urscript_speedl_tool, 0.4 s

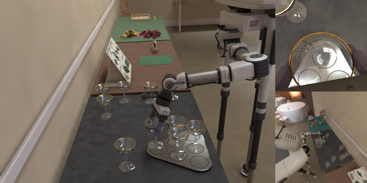R 34 686 1066, -34 94 -8, -21 0 98, 93. Base. Camera 826, -2 43 90, 100 6 0

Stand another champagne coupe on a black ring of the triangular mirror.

speedl(in_tool([-0.043, -0.007, 0.039, 0.00, 0.00, 0.00]), a=5)
rq_move(58)
set_base([0.000, 0.000, 0.000])
